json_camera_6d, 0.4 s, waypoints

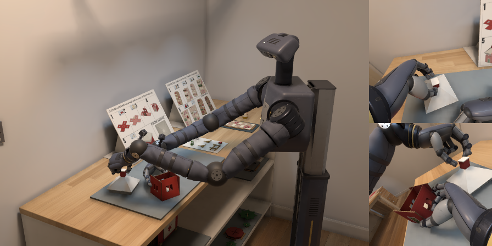R -104 252 1765, 52 64 -57, -83 21 -52, 55, tips 13 -2 125, 21 99 125, 5 38 107, -10 40 66, -22 39 59. L -265 200 1754, 4 66 75, 97 16 -19, 30, tips 15 -24 124, 24 -69 126, 6 -69 126, -10 -40 66, -21 -39 60. Camera 903, 0 -94 -35
{"right": {"position": [-0.104, 0.252, 1.765], "rotation": [0.218, -0.738, -0.638, -0.827, 0.207, -0.522], "gripper": 0.055, "thumb": [0.013, -0.002, 0.125], "index": [0.021, 0.099, 0.125], "middle": [0.005, 0.038, 0.107], "ring": [-0.010, 0.040, 0.066], "little": [-0.022, 0.039, 0.059]}, "left": {"position": [-0.265, 0.200, 1.754], "rotation": [0.246, -0.737, 0.629, 0.969, 0.161, -0.190], "gripper": 0.030, "thumb": [0.015, -0.024, 0.124], "index": [0.024, -0.069, 0.126], "middle": [0.006, -0.069, 0.126], "ring": [-0.010, -0.040, 0.066], "little": [-0.021, -0.039, 0.060]}}

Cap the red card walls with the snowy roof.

{"right": {"position": [-0.104, 0.253, 1.766], "rotation": [0.222, -0.738, -0.638, -0.828, 0.202, -0.523], "gripper": 0.041, "thumb": [0.011, 0.022, 0.125], "index": [0.020, 0.080, 0.127], "middle": [0.005, 0.038, 0.106], "ring": [-0.010, 0.040, 0.066], "little": [-0.021, 0.038, 0.059]}, "left": {"position": [-0.264, 0.211, 1.766], "rotation": [0.245, -0.737, 0.630, 0.969, 0.161, -0.188], "gripper": 0.002, "thumb": [0.015, -0.029, 0.124], "index": [0.024, -0.060, 0.125], "middle": [0.006, -0.061, 0.125], "ring": [-0.010, -0.040, 0.066], "little": [-0.021, -0.039, 0.060]}}
